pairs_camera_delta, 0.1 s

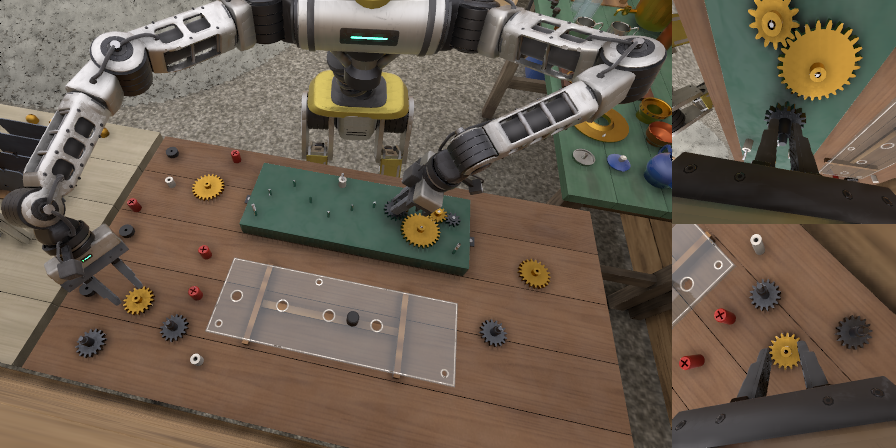R -399 125 680, 29 71 64, -67 63 -40, 34. L 132 -41 756, -43 36 83, -27 82 -50, 15. Base. Camera 1559, 2 -51 -86

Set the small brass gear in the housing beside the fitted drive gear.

R: position x=+1 y=+8 z=+13 | L: position x=-1 y=+5 z=+6 rotation rx=+0.7 ry=-0.2 rz=+0.1 grip=-15 | base forward=+0 left=+0 turn_left=+0.0
